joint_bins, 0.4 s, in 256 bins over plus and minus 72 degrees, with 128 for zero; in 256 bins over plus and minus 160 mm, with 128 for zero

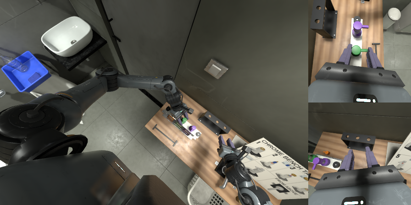R joints 70 68 -122 117 10 -32 -100, 473 -264 1115, 70 25 -67, 34 -94 0, 36. L joints 44 28 -68 89 -60 -10 -148, 418 -21 1080, -8 -61 -78, -99 14 -1, 45. Torso joints 709. Base. Camera 200 35 1814, 24 21 -95, 66 -76 0

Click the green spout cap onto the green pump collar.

128 128 128 128 128 128 128 99 128 127 128 127 128 128 127 91 128 128 128 128
